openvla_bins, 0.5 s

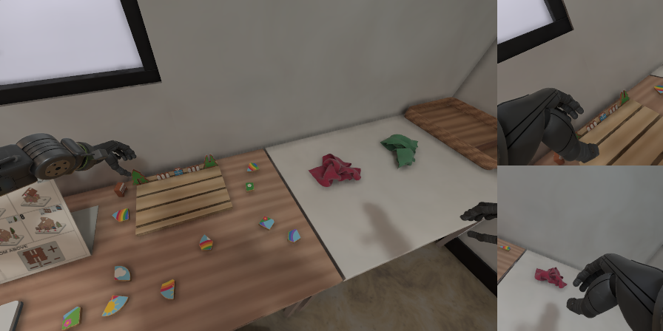R 458 124 435, -21 32 92, 6 -94 34, 19, tips 13 24 105, 18 55 106, 3 56 106, -11 56 102, -23 57 92. L -339 -3 603, 32 53 78, 16 78 -60, 50, tips 13 -8 104, 18 -71 105, 3 -71 105, -11 -71 102, -24 -74 92. Base. Camera 701, 0 -69 -72

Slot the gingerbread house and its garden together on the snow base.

128 128 128 128 128 128 62 128 128 128 128 128 128 128 128 128 128 128 128 128 128 128 101 146 155 129 101 90 160 128 128 128 128 128 128 128 128 128 128 128 128 128 128 128 128 128 128
